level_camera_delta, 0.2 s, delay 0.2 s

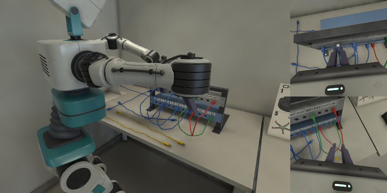R 234 349 715, 46 87 20, 40 0 -92, 23. L 116 346 999, 30 87 40, 80 0 -60, 13. Base. Camera 530, 0 36 93, 100 0 0

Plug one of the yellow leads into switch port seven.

R500500500 L503499505501499500487 B500500500
